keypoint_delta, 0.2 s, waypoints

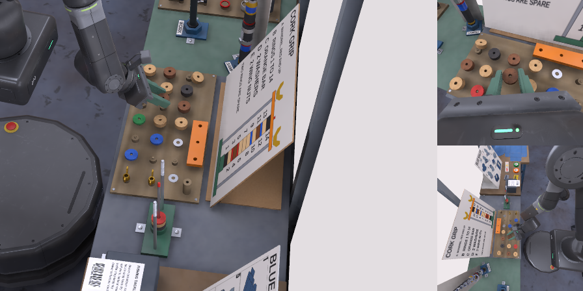R -47 1345 1178, 68 70 22, 31 0 -95, 31. Base. Camera 1402, 6 79 61, 100 -7 0

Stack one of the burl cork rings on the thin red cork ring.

R498467461500500495498500505 B500500500
